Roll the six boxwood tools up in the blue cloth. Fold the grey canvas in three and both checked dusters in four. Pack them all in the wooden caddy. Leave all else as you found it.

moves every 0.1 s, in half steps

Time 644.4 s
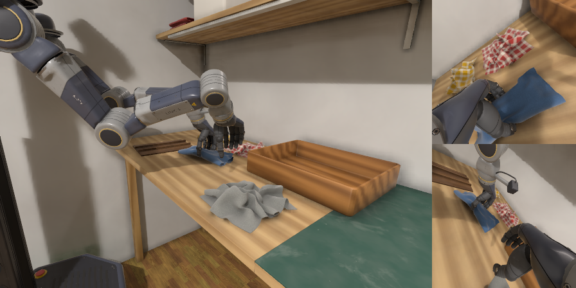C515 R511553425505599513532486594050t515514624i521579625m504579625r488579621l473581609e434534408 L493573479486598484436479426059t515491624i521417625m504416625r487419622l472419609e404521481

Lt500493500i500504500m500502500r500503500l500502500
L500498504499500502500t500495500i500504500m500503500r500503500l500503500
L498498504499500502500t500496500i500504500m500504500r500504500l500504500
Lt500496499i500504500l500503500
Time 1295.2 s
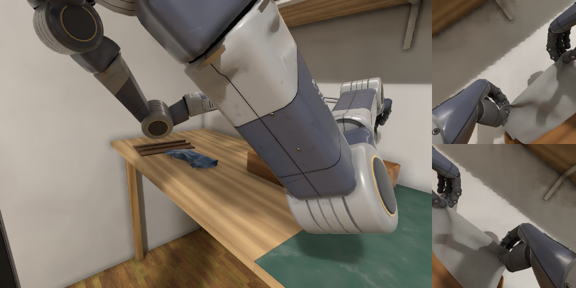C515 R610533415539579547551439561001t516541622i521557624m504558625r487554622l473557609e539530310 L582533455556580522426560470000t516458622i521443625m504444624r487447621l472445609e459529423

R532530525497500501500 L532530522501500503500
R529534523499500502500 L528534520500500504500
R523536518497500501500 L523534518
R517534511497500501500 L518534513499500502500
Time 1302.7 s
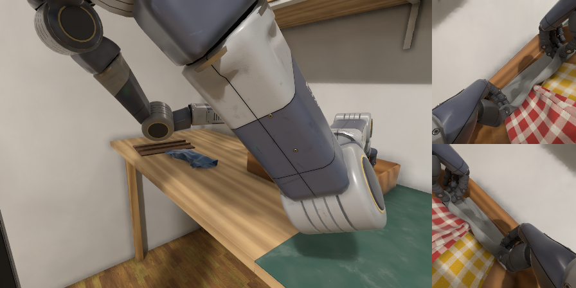C515 R602568409518596521561472574001t516541622i521557624m504558624r487554622l473557609e537531312 L573568449525596510411527464000t516458622i521443625m504444624r487447621l472445609e460531420

hold
hold
R502492501503500499500 L502492501502500496500
R506484505504500497500 L506484505503500495500
R512478508506500496500 L510478507503500495500
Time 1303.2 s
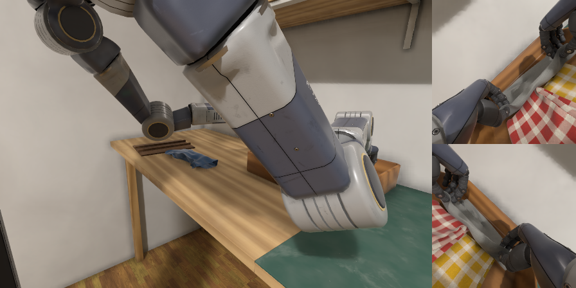C515 R603566410519596522561471574001t516541622i521557624m504558624r487554622l473557609e537531312 L574566449527596511411529464000t516458622i521443625m504444624r487447621l472445609e460530420

R514474509507500495500 L514474509503500493500
R515470510508500493500 L514470511504500491500
R516464512509500491500 L514466511503500488500
R516460512512500490500 L516460512505500485500
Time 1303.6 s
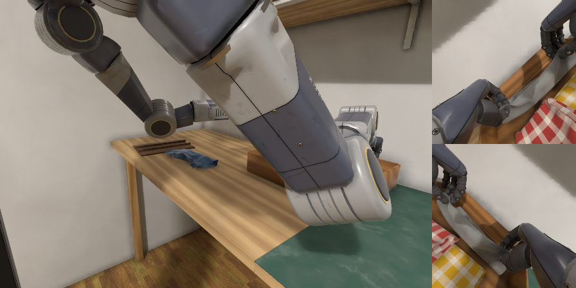C515 R607559413524593529559462571001t516541622i521557624m504558624r487554622l473557609e538529313 L578559452535593514414537465000t516458622i521443625m504444624r487447621l472445609e461529421

R516458512514500489500 L517456515506500483500
R514456509514500489500 L514454511507500486500
R512454508512500490500 L509454509507500486500
R509454504512500490500 L506454505505500485500e498494508
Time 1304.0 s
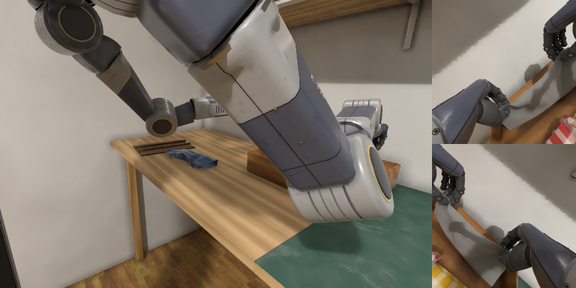C515 R611549416531587538556451567001t516541622i521557624m504558624r487554622l473557609e539529313 L582549455545587518419549467000t516458622i521443625m504444624r487447621l472445609e462528422

R504454502512500490500 L503456504504500487500
R502454501511502492500 L502454501506500487500
R502454501511502492500 L499456502506500487500
R500454500509500491500 L499456502505500489500
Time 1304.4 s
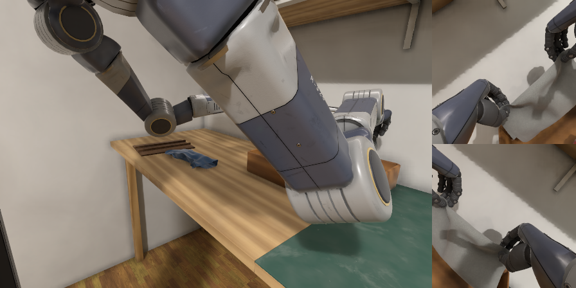C515 R612539417537582544553442562001t516541622i521557624m504558624r487554622l473557609e539529313 L583539456553582522424558470000t516458622i521443625m504444624r487447621l472445609e460528422

R499456497508500493500 L498454499503500490500
R494454495507500495500e510494494 L494452495502500492500
R488452492504500495500e509494491 L488450492503500495500
R484450488504500497500e503500495 L484452488503500495500
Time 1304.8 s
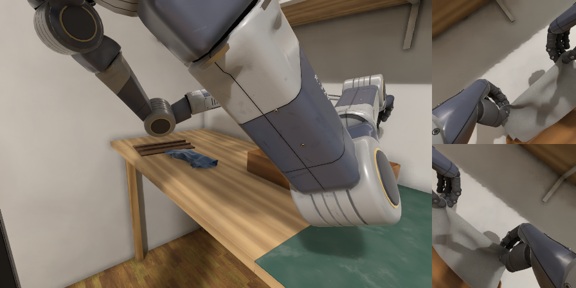C515 R611530416540578547550438560001t516541622i521557624m504558624r487554622l473557609e540529311 L582530456557579523427562470000t516458622i521443625m504444624r487447621l472445609e460528423

R480452486504500497500 L482452487503500495500
R482462487504500497500 L482460487502500496500
R486470489 L485470490
R492484494 L492484494
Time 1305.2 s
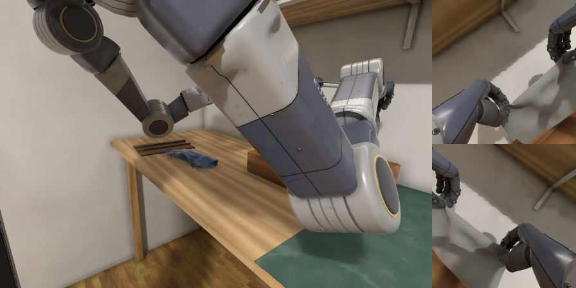C515 R608521413541577549549436559001t516541622i521557624m504558624r487554622l473557609e539530310 L579522453559577524429564471000t516458622i521443625m504444624r487447621l472445609e458529423

R496494498
hold
hold
hold
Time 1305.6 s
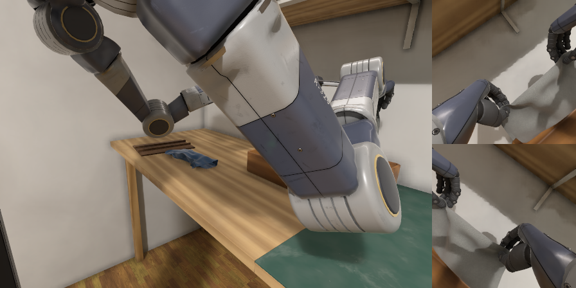C515 R608521413541577549549436559001t516541622i521557624m504558624r487554622l473557609e539530310 L579521453559577524429564471000t516458622i521443625m504444624r487447621l472445609e458529423

hold
hold
R498498499
hold
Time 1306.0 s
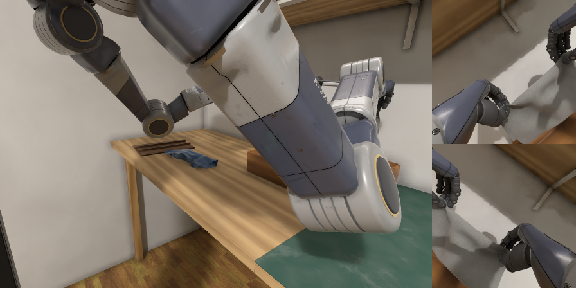C515 R608521413541577549549436559001t516541622i521557624m504558624r487554622l473557609e539530310 L579521453559577524429564471000t516458622i521443625m504444624r487447621l472445609e458529423

R496498498 L496498498
R486498489 L485498490
R470496479 L470496479
R459494469 L459496469
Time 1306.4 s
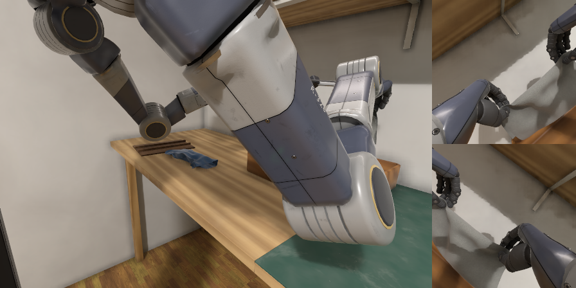C515 R603521411541577549549436559001t516541622i521557624m504558624r487554622l473557609e537532308 L575521450559577524429564471000t516458622i521443625m504444624r487447621l472445609e456531422

R453494464 L450494465
R446494460 L446494460
R442494459 L444494459
R442496459 L442496459500500500500e463526475
